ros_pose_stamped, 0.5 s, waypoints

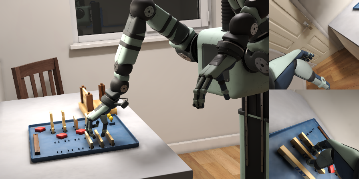R 492 -247 31, 1 0 -100, 96 -28 1, 20, tips 13 23 104, 20 56 105, 5 56 105, -8 34 56. L 437 353 266, 0 0 -100, -100 0 0, 81, tips 13 10 103, 18 -89 104, 3 -89 105, -11 -90 102. Base. Camera 1144 1218 554, -48 -85 -22, -86 50 -7
right_pose: {position: {x: 0.4923, y: -0.2470, z: 0.0310}, orientation: {x: 0.799, y: 0.601, z: 0.001, w: 0.003}}
right_gripper: {position: 0.0200}
right_thumb: {thumb_x: 0.0127, thumb_y: 0.0231, thumb_z: 0.1043}
right_index: {index_x: 0.0197, index_y: 0.0555, index_z: 0.1054}
right_middle: {middle_x: 0.0050, middle_y: 0.0559, middle_z: 0.1054}
right_ring: {ring_x: -0.0083, ring_y: 0.0339, ring_z: 0.0560}
left_pose: {position: {x: 0.4374, y: 0.3528, z: 0.2655}, orientation: {x: 0.707, y: -0.707, z: 0.000, w: 0.001}}
left_gripper: {position: 0.0806}
left_thumb: {thumb_x: 0.0126, thumb_y: 0.0103, thumb_z: 0.1033}
left_index: {index_x: 0.0177, index_y: -0.0890, index_z: 0.1043}
left_middle: {middle_x: 0.0034, middle_y: -0.0895, middle_z: 0.1053}
left_ring: {ring_x: -0.0105, ring_y: -0.0901, ring_z: 0.1021}
base: {forward: 0.0000, left: 0.0000, turn_left: 0.000}

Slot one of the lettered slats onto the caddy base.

right_pose: {position: {x: 0.4921, y: -0.2470, z: 0.0293}, orientation: {x: 0.799, y: 0.601, z: 0.001, w: 0.003}}
right_gripper: {position: 0.0108}
right_thumb: {thumb_x: 0.0127, thumb_y: 0.0296, thumb_z: 0.1043}
right_index: {index_x: 0.0177, index_y: 0.0515, index_z: 0.1054}
right_middle: {middle_x: 0.0030, middle_y: 0.0508, middle_z: 0.1054}
right_ring: {ring_x: -0.0083, ring_y: 0.0340, ring_z: 0.0554}
left_pose: {position: {x: 0.4371, y: 0.3528, z: 0.2657}, orientation: {x: 0.707, y: -0.707, z: -0.001, w: 0.001}}
